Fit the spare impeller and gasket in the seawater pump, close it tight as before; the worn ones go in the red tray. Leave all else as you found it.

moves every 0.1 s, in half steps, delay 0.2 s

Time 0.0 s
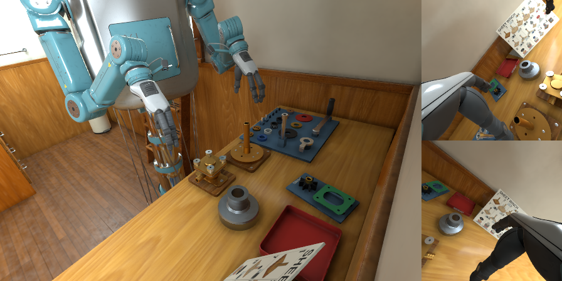C533 R465572372500600500551500414096t515488623i521606624m504606625e395563412 L526572428500600500450500586096t515512623i521394624m504394625e509561511

hold
R499500498
R502496493494500500500
R507488483485498499500
R511480471476496498500
R516472461466494499500
R520460453455492499500
R525446449446490497500
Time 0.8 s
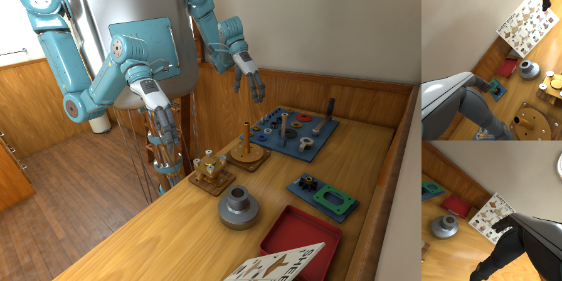C533 R467569366501599487552488415096t515488623i521606624m504606625e394562409 L526572428500600500450500586096t515512623i521394624m504394625e509561511

R529430450436486499500
R535418454426480500500e481480451
R540408467418476501500e477476445
R543400485413470505500e474474443
R549398506406464509500e474470443
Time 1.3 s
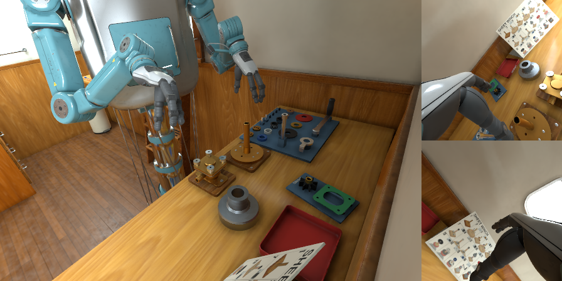C533 R475550352507576435562446443096t515488623i521606624m504606625e390558397 L526572428500600500450500586096t515512623i521394624m504394625e509561511

R552406535400458516500e469464441
R553426562393454522500e465458440
R549458587390450532500e461452442
R540498605389446540500e458448445
R528542611388446549500e456444447
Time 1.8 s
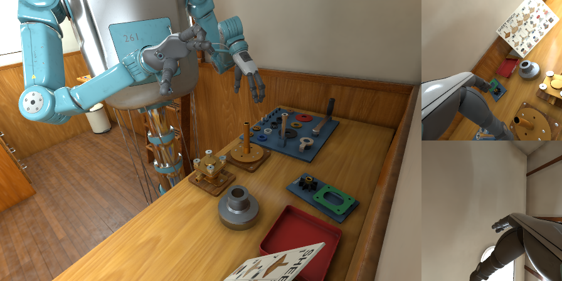C533 R489523359534499406576442528096t515488623i521606624m504606625e382548382 L526572428500600500450500586096t515512623i521394624m504394625e509561511

R514574607388448556500e462442452
R503584594387452554500e472444457
R498572581389454547500e487450462
R496552569390456538500e502454468
R496536561391456527500e512458473
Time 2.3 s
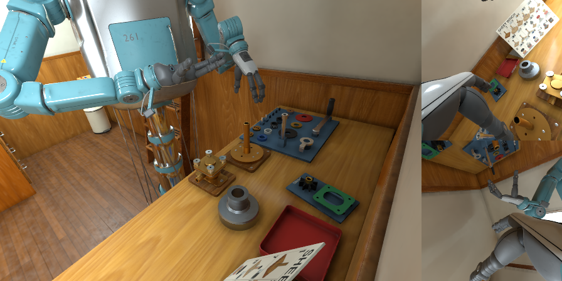C533 R496536389581454465554538575096t515488623i521606624m504606625e374534371 L526572428500600500450500586096t515512623i521394624m504394625e509561511

R492532551391456521500
R485536543390452519500e523456475
R478544527388448518500e527452474
R469550513384444519500e529448475
R461552497384438519500e530446477
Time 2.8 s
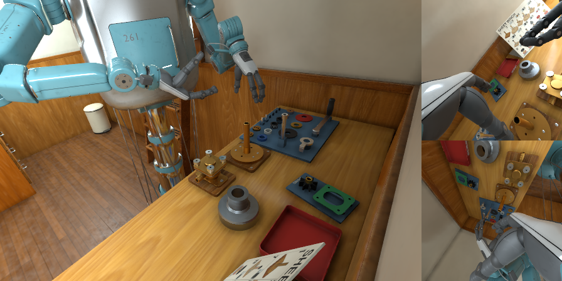C533 R494548405589479542517598512096t515488623i521606624m504606625e379523364 L526572428500600500450500586096t515512623i521394624m504394625e509561511

R455552475384436521500e531442479
R453546457391436523500e532440483
R454532442398442524500e529440486
R456520433407448526500e524446490
R458506428417454529500e523448492
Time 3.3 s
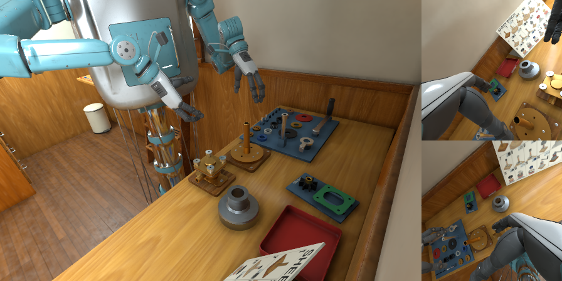C533 R482562402555549567518572433096t515488623i521606624m504606625e385511359 L526572428500600500450500586096t515512623i521394624m504394625e509561511

R462496426428460529500e520452495
R468488433437468526500e516458497
R473484441446474523500e512466498
R477482451458480521500e508472499
R483484462468486517500
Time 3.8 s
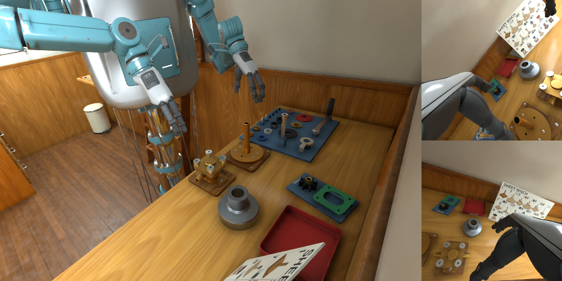C533 R470565382515595526541518411096t515488623i521606624m504606625e390497357 L526572428500600500450500586096t515512623i521394624m504394625e509561511

R486488473477492512500
R493492486487496506500
hold
hold
L502498499
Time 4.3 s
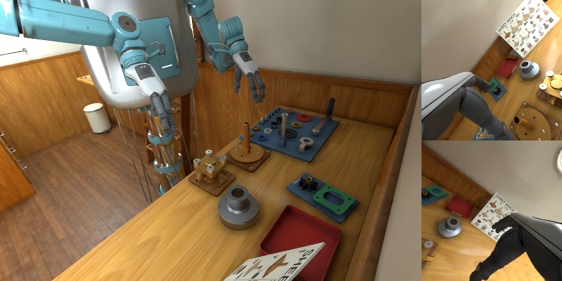C533 R465562371500600500550500414096t515488623i521606624m504606625e392492357 L526572428500600500450500586096t515512623i521394624m504394625e509561511

R501494502 L509486497
R501484502 L521468495
R500470500 L541440490
R499458498 L558418484
R502450499 L569406480e597460433
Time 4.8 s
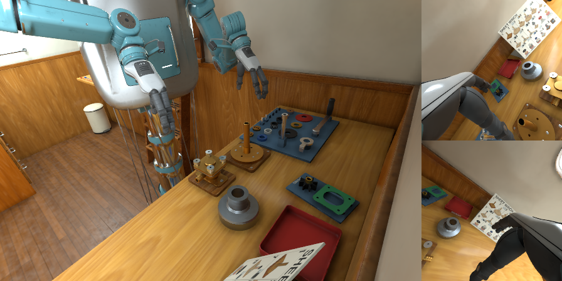C533 R465558372500600500550500414096t515488623i521606624m504606625e391490357 L530565427500600500450500586096t515512623i521394624m504394625e515560506

R502450499 L573402479e623428458
R500460500 L578404480e629400481
R500472500 L580406481e615386496
R500486500 L580412481e592388504
L576420480e570396506
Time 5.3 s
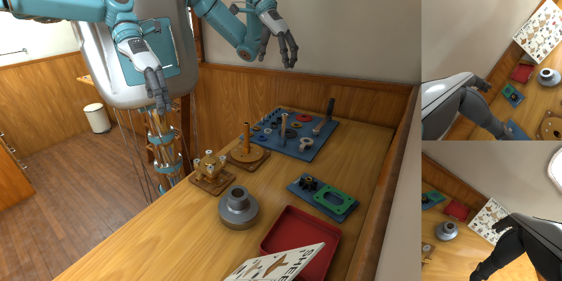C533 R465548372500600500550500414096t515488623i521606624m504606625e390484357 L548542422500600500450500586096t515512623i521394624m504394625e539546496

L560440484e544422504
R500500500 L538462489e522456497
L518482496
L506494498
hold
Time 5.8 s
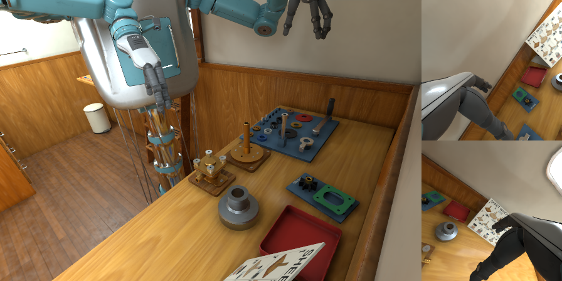C533 R465547372500600500550500414096t515488623i521606624m504606625e390483358 L564526418500600500450500586096t515512623i521394624m504394625e555523496

hold
hold
B500497506
B499491517
B499485529
B499479540
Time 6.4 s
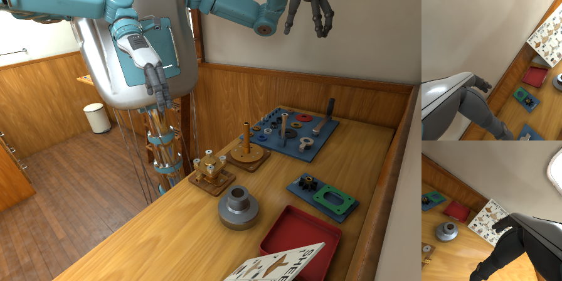C533 R466547372500600500551500414096t515488623i521606624m504606625e390483357 L564525420500600500448500586096t515512623i521394624m504394625e555522496

B499473550
B499469558
B499466565
B500463570
B500461574
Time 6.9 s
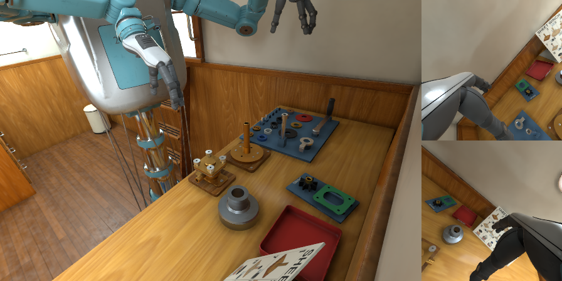C533 R472547373500600500568500427096t515488623i521606624m504606625e401483342 L557525440500600500432500573096t515512623i521394624m504394625e532523514

B500461575
B499462574
B499463571
B500465567
B500468561
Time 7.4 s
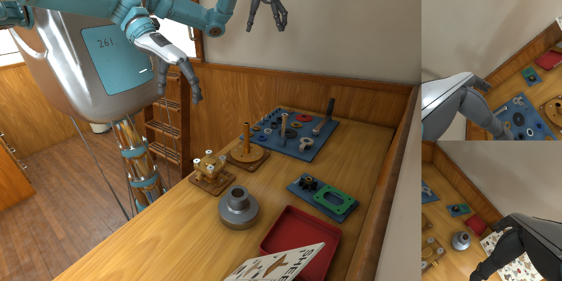C533 R479547376500600500586500449096t515488623i521606624m504606625e421483327 L542525465500600500414500550096t515512623i521394624m504394625e497523528

B499472553
B499477544
B499483534
B499489522
B500495510
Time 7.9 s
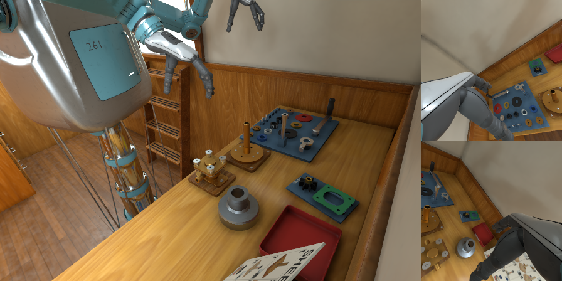C533 R483547379500600500594500466096t515488623i521606624m504606625e434483320 L529525478500600500406500534096t515512623i521394624m504394625e475523532

hold
hold
hold
hold
hold
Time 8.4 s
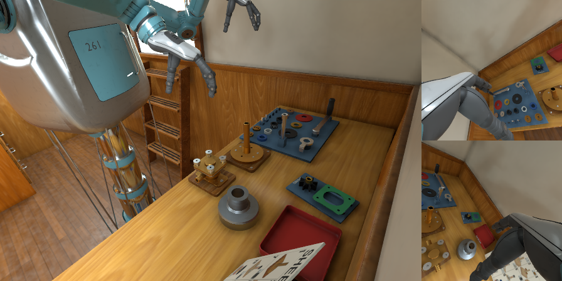C533 R484547380500600500595500469096t515488623i521606624m504606625e437483319 L527525480500600500405500531096t515512623i521394624m504394625e469523532

hold
hold
hold
R500506500e500510500 L500506500e501504502
R500516500e501522497 L500516500e499512503
R500526500e501534497 L500524500e499522504
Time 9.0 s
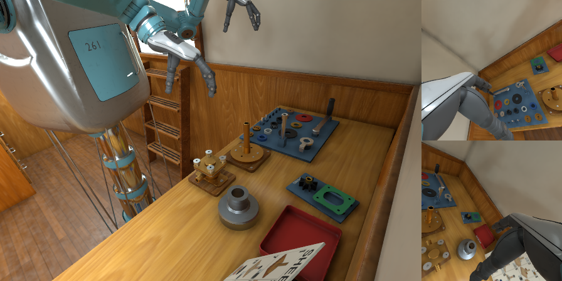C533 R484547380500600500595500469096t515488623i521606624m504606625e437483319 L527525480500600500405500531096t515512623i521394624m504394625e469523532

R500532500e501540497 L500532500e501528504
R500540500e503548497 L500542500e501536504
R500548500e503554497 L500548500e498542505
R500554500e506556498 L500554500e496544506
R500550500e506554498 L502550499e498542505
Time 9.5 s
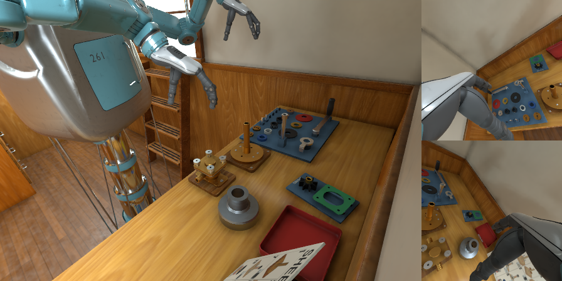C533 R484557380500600500595500469096t515488623i521606624m504606625e438495319 L527536480500600500405500531096t515512623i521394624m504394625e469531534

R500544500e504550499 L502544499e501540504
R500540500e504546499 L500540500e503540503
R500542500e506548498 L500542500e503540503
R500544500e506548498 L500544500e503542503
R500548500e506552498 L500548500e501544504
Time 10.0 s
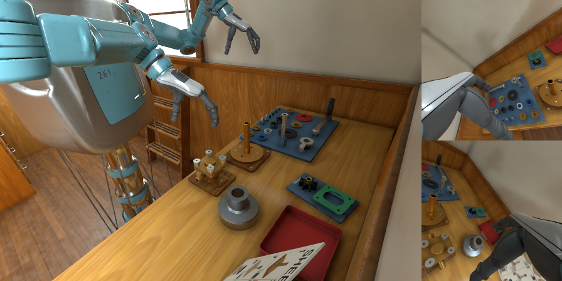C533 R484570380500600500595500469096t515488623i521606624m504606625e439509318 L527548480500600500405500531096t515512623i521394624m504394625e469542535

R502548499e508554497 L500548500e501544504
R502548499e508552497 L500548500e503544503
R500546500e508552497 L500546500e503544503
R500544500e508552497 L500546500e503542503
R500542500e508548497 L500542500e505540502
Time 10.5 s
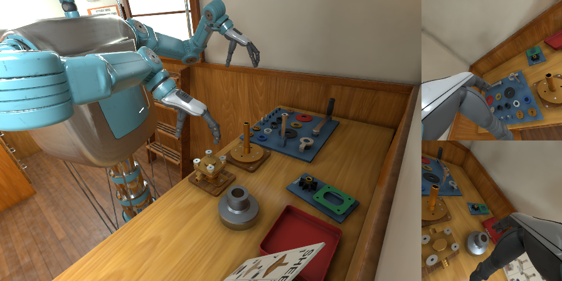C533 R484582380500600500595500469096t515488623i521606624m504606625e441523317 L527561480500600500405500531096t515512623i521394624m504394625e469554536

R500546500e509550497 L500546500501500502500e503542503
R500542500e509548497 L501542502e503540503
R500542500501500502500e509546497 L501542502e501538504
R500540500e509546497 L500540500e502536506
R500542500e510548499 L499544498e502538506
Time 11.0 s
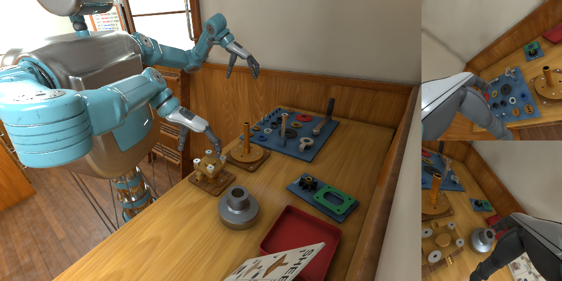C533 R484594380500600500595500469096t515488623i521606624m504606625e443536316 L528573480500600500405499531096t515512623i521394624m504394625e470565537

R500540500e512546498 L500540500e504538505
R501542502e512548498 L500540500e502540506
R501542502e512550498 L500540500e502536506
R500542500e512548498 L500540500e501534508
R499538498e512546498 L500538500e501534508
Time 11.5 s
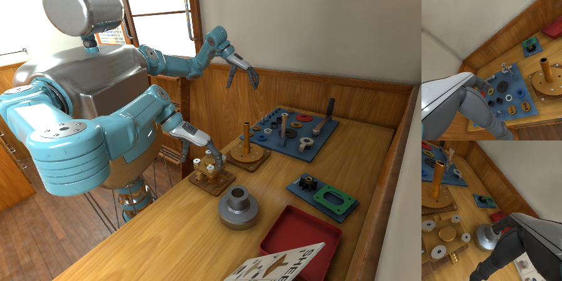C533 R484604380499600500595501469096t515488623i521606624m504606625e446546316 L527583480500600500405499531096t515512623i521394624m504394625e471573538

R500532500e512542498 L500534500e503530508
R498524501499500498500e512536498 L500524500499500498500e505524507
R498514501e508524499 L498514501e502514506
Le499502504
hold
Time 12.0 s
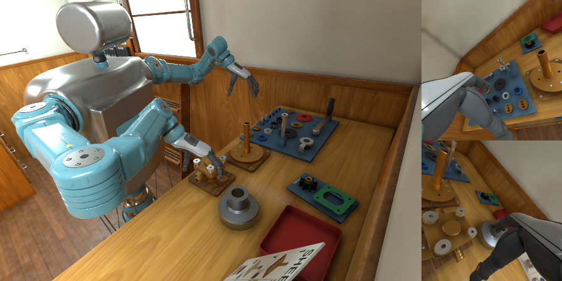C533 R484613380500600500595500469096t515488623i521606624m504606625e449558315 L527591480500600500405500531096t515512623i521394624m504394625e472582540

hold
hold
hold
hold
Ri501500500m501500500 L500500500
Ri502500500m502500500
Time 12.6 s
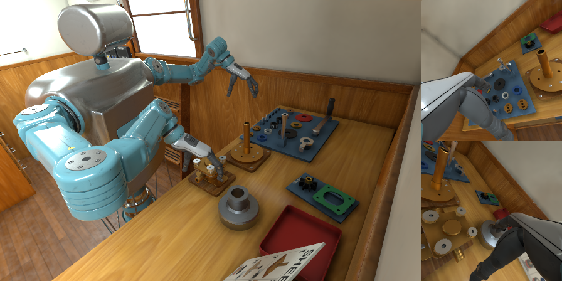C533 R484613380500600500595500469096t515488623i522606624m505606625e449559315 L527591480500600500405500531096t515512623i521394624m504394625e471582540

Ri502500500
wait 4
R499498504500516500500t500502501i501494501m500497500
R501496510500534500500t500508501i501489501m500492500e533486540
R503494520501562502500t500512501i500486501m500488500e554452570
R505492526501586502500t500513501i500488500m500488500e562422606
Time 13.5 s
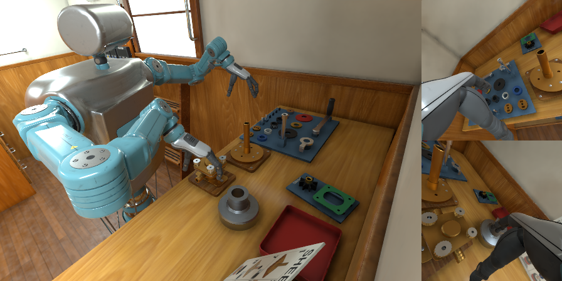C533 R484612380500600500592500461096t515489623i524601625m506605625e450559316 L527591480500600500405500531096t515512623i521394624m504394625e471582540

R506490530498600501500i500489500m500488500e554412619
R504488530497606499500i500489500m500488500e537418619
R502490529500610500500t500503498i500489500m501488500e521428609
R504490530502610499500t500507499i500488500m501488500e517482581
R505492532502610499500t500510500i500495500m500488500e523552549
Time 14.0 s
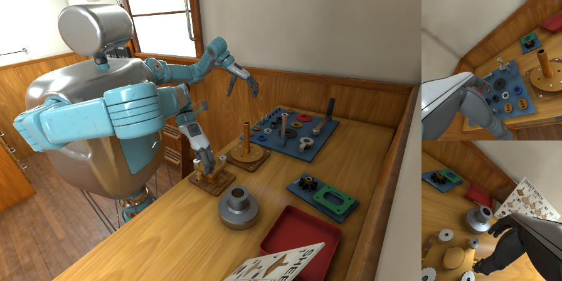C533 R485610388500600500523500403063t515504625i524580626m506583625e464538348 L527591480500600500405500531096t515512623i521394624m504394625e472582540

R504496530500608500500t500511500i500494500m500495500e521574531
R503498528501608502500t500511500i500497500m500495500e514550527
R503496528500608500500t500502500i500499500m500499500
R504496530500610500500t500510498i499493498m500492498
R506498530500610500500t500501500i500499500m500499500
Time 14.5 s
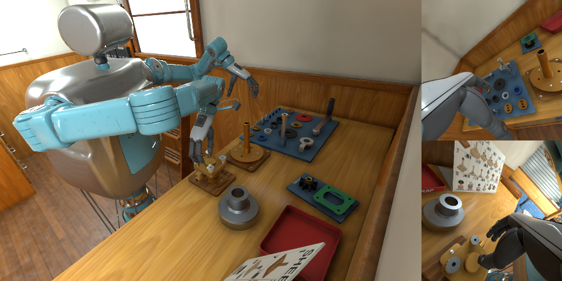C533 R486608396500600500430500429039t515518625i524571626m507572625e468549357 L527591480500600500405500531096t515512623i521394624m504394625e472582540

R506500530500608500500t500503500i500499500m500499500
R503500528500608500500t501516497i499494499m500494498
R503500528500608500500t500501500i500502500m500501500
R504502530500608500500t500498501m500503501
R504504530499608498500
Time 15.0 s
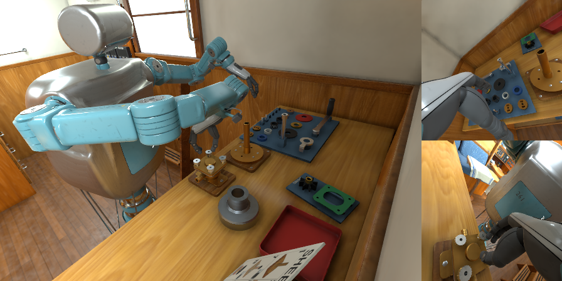C533 R488608404500600500401500512023t516528623i523566625m507566624e468552354 L527591480500600500405500531096t515512623i521394624m504394625e471582540

R503504528501606497500
R504502524502594499500
R503502520502576499500
R500502513502548499500
R499502504502522499500
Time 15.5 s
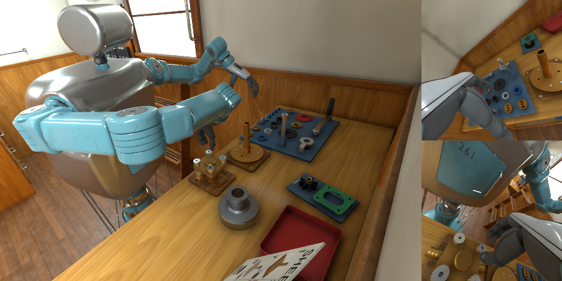C533 R489608412500600499456501590034t515522625i524571625m507571625e462550335 L527591480500600500405500531096t515512623i521394624m504394625e471582540

R500502500500506500500
hold
R500500500500500500500
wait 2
R500508500
R500518500
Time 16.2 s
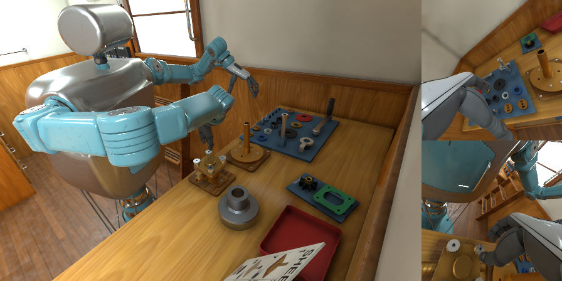C533 R489609413500600500465500594034t515522625i524571625m507571625e461549333 L527591480500600500405500531096t515512623i521394624m504394625e471582540

R500530500
R500538500t500505500i500498500m500497500
R500534500t500507500i500496500m500495500
R500524500i500496500m500495500
Rt500506500i500496500m500495500
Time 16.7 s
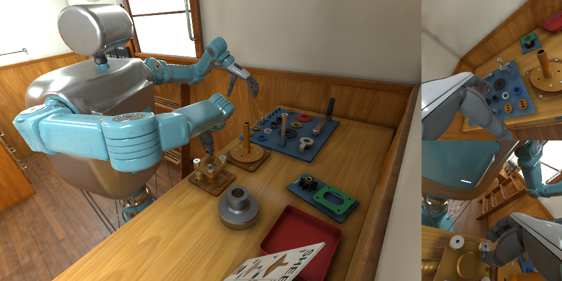C533 R489615413500600500465500594030t515525625i524570625m507570625e462552334 L527591480500600500405500531096t515512623i521394624m504394625e471582540

R498504501t500500499i500496500m500495500
Ri500496500m500495500
Ri500496500m500495500
R500500500500496500500i500496500m500500499
R500500500500480500500t500500501i500495500m500501499
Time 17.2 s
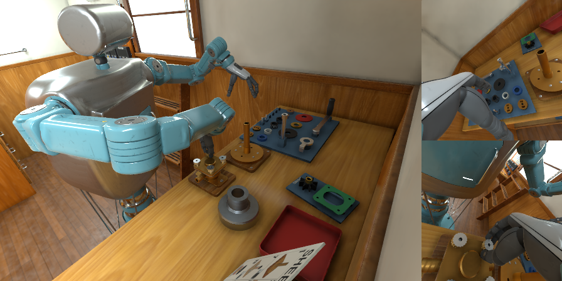C533 R489618413500600500465500594021t515527624i524564625m507562626e462554334 L527591480500600500405500531096t515512623i521394624m504394625e471582540

R500500500500462500500t501506499i500498499m500496498
R500500500500442500500t502517495i499493497m499490497
R500500500499424498500t502519494i499493497m499490497
R498500501500406500500t501520494i498491497m499490496
R498500501500390500500t500522492i498489496m500489495e521528598
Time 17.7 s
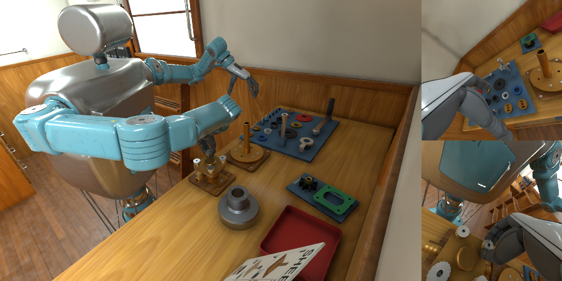C533 R489618413500600500436500577017t516529624i524561625m506560625e464557339 L527591480500600500405500531096t515512623i521394624m504394625e471582540

R498500501497384499500t500525491i498488496m500488495e516530602
R497500499497384499500t501528489i498486495m500487494
R499500498497382499500t501529488m499486493
R499498498499382498500
R501498497499382498500
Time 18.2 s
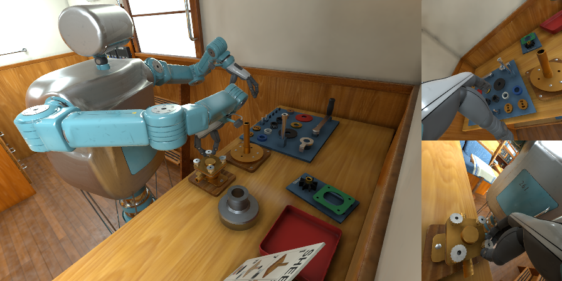C533 R488618412500600501403500475016t517529624i524560625m507559625e469561368 L527591480500600500405500531096t515512623i521394624m504394625e472582540

R501500497500382500500
R501500497497384499500
R501500497499384498500
R502500499500384500500e500484477
R502500499501384502500e501498461
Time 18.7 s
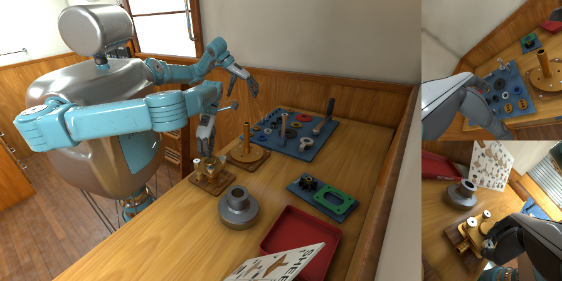C533 R488618412500600500476501403015t517530624i524561625m506559625e469555373 L527591480500600500405500531096t515512623i521394624m504394625e472582540

R502500499500384500500e501506449
R503500501500384500500t500528488e500510432
R503500501500384500500e495522419
R501500502500384500500e489510407
R501500502500384500500
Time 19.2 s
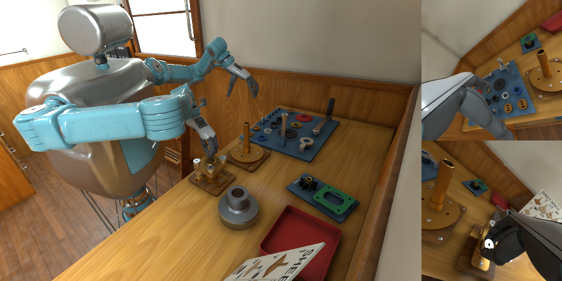C533 R489617412500600500574500433015t516530624i524561625m506560625e469557358 L527591480500600500405500531096t515512623i521394624m504394625e472582540

R501500502500382500500
R499500503501382502500
R499500503501384502500
R499500503501390502500
R496500501501396502500t500526490i497488495m499487494
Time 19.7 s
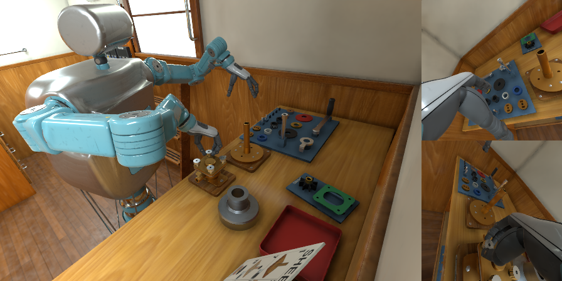C533 R489618412499600499597501524015t515530623i524561625m506560625e463553337 L527591480500600500405500531096t515512623i521394624m504394625e471582540

R496500501503414501500t500512496i499494498m500494497e480460477
R498500501502436499500t500499500i501500500m500499500
R498498501500468500500t501499500i500501500m501500500
R499498503501498502500t500498500i500501500m500501500
R498496501499534503500t500498500i500502500m500502500e503530497
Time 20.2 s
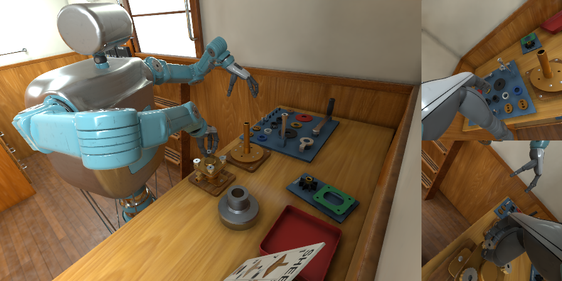C533 R489617412501600500553500585018t515528624i525562625m506561625e456545326 L527591480500600500405500531096t515512623i521394624m504394625e471581541

R498492501499570503500t500497500i500503500m500503500e509562497
R500490500500596500500t500495500i500506500m500507499e520554523
R503494501499610498500t500497501i499505500m500507499
R503496501499614498500i499504500
R501500502499616498500m500501500e543508599
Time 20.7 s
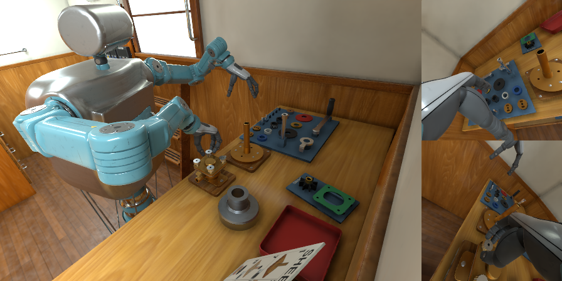C533 R489616412499600499588501547028t515524624i525567625m506568625e458553327 L527591480500600500405500531096t515512623i521394624m504394625e472582540

R502500499499616498500
R502500499499616498500
R500500500498618501500
R498498501498618501500e512504591
R498500501498616501500e507472580
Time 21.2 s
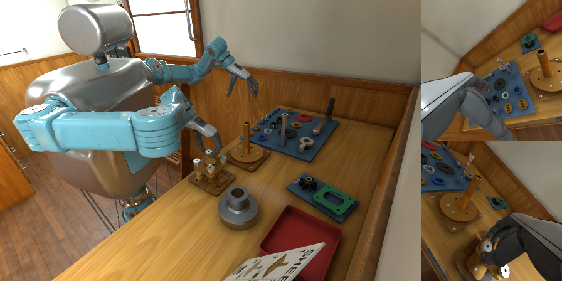C533 R489616412499600501584501446032t515523625i524570625m506570625e468558351 L527591480500600500405500531096t515512623i521394624m504394625e472582540

R499500498497614499500e501462571
R499498498497614499500e498476556
R498498501500614500500e498488543
R498500501500614500500e498504526
R500500500500614500500
